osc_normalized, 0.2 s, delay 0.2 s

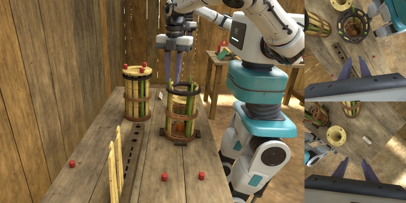R 321 -429 349, 0 0 -100, 51 -86 0, 54. L 401 131 336, 0 -1 -100, -94 34 0, 28. Base. Camera 419 957 608, 7 -91 -41, -100 -8 2

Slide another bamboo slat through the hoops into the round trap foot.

[0.000, 0.000, 0.000, 0.000, 0.000, 0.000, 0.16, 0.141, 0.265, -0.016, 0.001, -0.003, 0.084, 0.56, 0.000, 0.000, 0.000]
